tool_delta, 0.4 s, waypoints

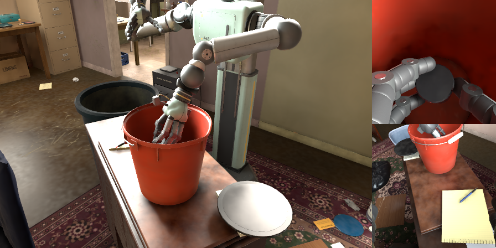R -181 277 1303, 24 50 -83, -97 8 -23, 126, tips 0 -75 145, 23 74 147, 0 74 147, -23 74 147. L -79 507 770, -44 83 -35, -50 10 86, 37, tips 0 28 145, 23 -8 147, 0 -27 146, -23 -16 146. Camera 697, 0 50 87, 100 -1 0

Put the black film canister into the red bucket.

R500500500500500500500 L471514580498495501485t500493498i500504499m500503499r500507498
